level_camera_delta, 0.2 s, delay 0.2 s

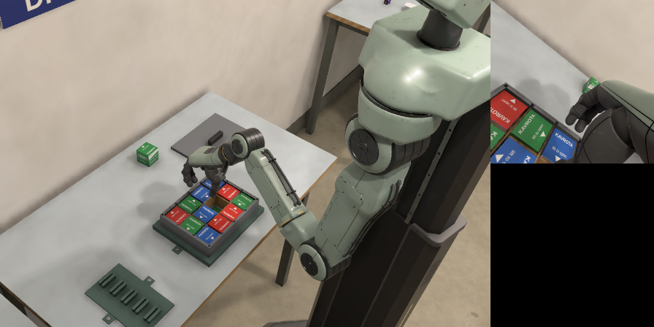R -28 1104 1059, -1 100 1, -82 -1 58, 55, tips 19 17 149, 31 92 150, 8 92 150, -13 52 69. Base. Camera 1189, 6 69 73, 100 -9 0

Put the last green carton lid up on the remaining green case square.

R452485547501498500513t500494500i500508500m500507499r500497510 B500500500
